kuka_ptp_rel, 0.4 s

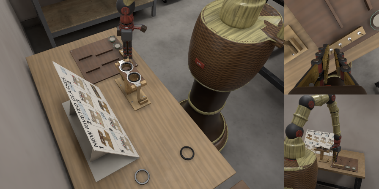R joints 35 27 39 95 -1 17 0, 442 -283 68, 0 -1 -100, -55 -83 0, 12. Torso joints 415. Base. Camera 860 465 858, -34 -49 -80, -83 56 1

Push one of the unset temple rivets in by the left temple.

PTP_REL {A1 -0.07, A2 1.18, A3 0.47, A4 -0.77, A5 -0.07, A6 -0.89, A7 0.14}
